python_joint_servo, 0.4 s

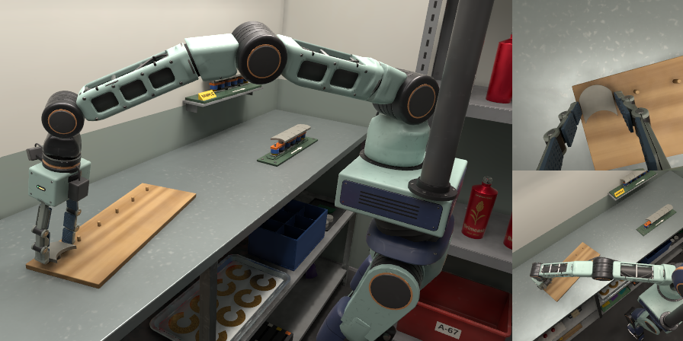R joints -53 70 -14 45 7 56 34, 542 523 47, 21 5 -98, 22 -98 0, 61. Torso joints 418. Base. Camera -156 963 531, 46 -80 -38, -86 -51 6
arm.servo_j([-0.932, 1.229, -0.238, 0.779, 0.117, 0.972, 0.591])
arm.gripper.move(0.061)
torso.move(0.418)
base.move(0.000, 0.000, 0.000)

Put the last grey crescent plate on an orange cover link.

arm.servo_j([-0.933, 1.229, -0.238, 0.782, 0.116, 0.969, 0.591])
arm.gripper.move(0.044)
